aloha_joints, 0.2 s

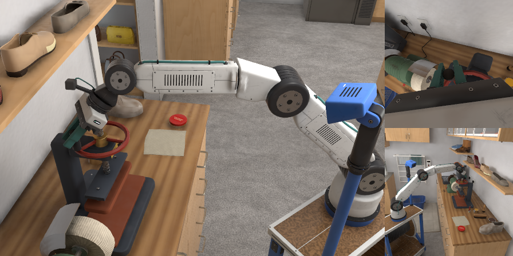R joints -60 39 48 15 50 159, 643 752 363, 17 69 -70, 97 -25 0, 22. Camera -213 963 1024, 65 -46 -61, -58 -81 0
[-1.040, 0.676, 0.829, 0.263, 0.879, 2.771, 0.20]

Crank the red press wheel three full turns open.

[-1.077, 0.509, 1.103, 0.249, 0.764, 2.790, 0.17]
